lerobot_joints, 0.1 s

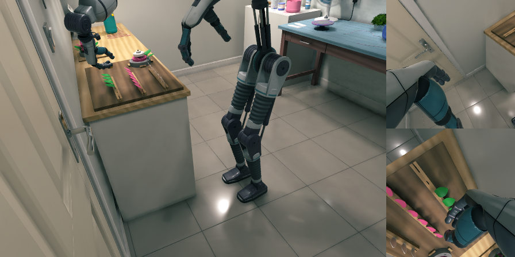R joints 97 34 -108 77 82 -97 26, 664 -294 971, -72 -47 -50, 60 -7 -80, 15, tips 21 40 153, 34 76 155, 9 76 154. L joints 94 89 -79 139 78 -80 51, 419 350 1147, -30 0 -95, -95 0 30, 119, tips 22 14 152, 30 -130 154, 6 -130 154. Torso joints 553. Base. Camera 780 1089 1398, -30 -77 -56, -91 41 -7
{"right_j1.pos": 97.1, "right_j2.pos": 34.4, "right_j3.pos": -107.9, "right_j4.pos": 76.6, "right_j5.pos": 82.4, "right_j6.pos": -96.7, "right_j7.pos": 25.8, "right_grip.pos": 13, "right_thumb_x.pos": 21.1, "right_thumb_y.pos": 40.5, "right_thumb_z.pos": 152.9, "right_index_x.pos": 33.6, "right_index_y.pos": 75.6, "right_index_z.pos": 154.7, "right_middle_x.pos": 9.0, "right_middle_y.pos": 76.2, "right_middle_z.pos": 154.5, "left_j1.pos": 93.8, "left_j2.pos": 88.5, "left_j3.pos": -78.9, "left_j4.pos": 138.8, "left_j5.pos": 78.1, "left_j6.pos": -80.5, "left_j7.pos": 51.2, "left_grip.pos": 100, "left_thumb_x.pos": 21.5, "left_thumb_y.pos": 13.6, "left_thumb_z.pos": 151.9, "left_index_x.pos": 29.9, "left_index_y.pos": -129.6, "left_index_z.pos": 153.6, "left_middle_x.pos": 5.8, "left_middle_y.pos": -130.1, "left_middle_z.pos": 154.5, "t1.pos": 553.5, "forward.pos": 0.0, "left.pos": 0.0, "turn_left.pos": 0.0}

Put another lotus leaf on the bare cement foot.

{"right_j1.pos": 97.0, "right_j2.pos": 26.9, "right_j3.pos": -109.1, "right_j4.pos": 72.8, "right_j5.pos": 78.6, "right_j6.pos": -94.6, "right_j7.pos": 14.0, "right_grip.pos": 13, "right_thumb_x.pos": 21.1, "right_thumb_y.pos": 40.2, "right_thumb_z.pos": 152.9, "right_index_x.pos": 33.6, "right_index_y.pos": 76.0, "right_index_z.pos": 154.2, "right_middle_x.pos": 9.0, "right_middle_y.pos": 75.3, "right_middle_z.pos": 154.5, "left_j1.pos": 93.8, "left_j2.pos": 88.6, "left_j3.pos": -79.0, "left_j4.pos": 138.9, "left_j5.pos": 78.1, "left_j6.pos": -80.3, "left_j7.pos": 51.2, "left_grip.pos": 100, "left_thumb_x.pos": 21.5, "left_thumb_y.pos": 13.6, "left_thumb_z.pos": 151.9, "left_index_x.pos": 29.9, "left_index_y.pos": -129.6, "left_index_z.pos": 153.6, "left_middle_x.pos": 5.8, "left_middle_y.pos": -130.1, "left_middle_z.pos": 154.5, "t1.pos": 554.0, "forward.pos": 0.1, "left.pos": -0.1, "turn_left.pos": 0.0}
